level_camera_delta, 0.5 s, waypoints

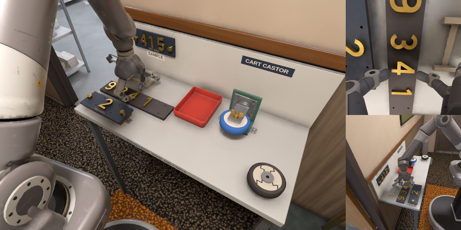R -181 562 671, 0 100 0, 55 0 83, 55, tips 0 -40 164, 30 122 159, 0 38 166, -30 125 157. Base. Camera 597, -3 72 69, 100 4 0

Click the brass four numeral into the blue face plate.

R500513500500501500499t500501498i500503497m500498497
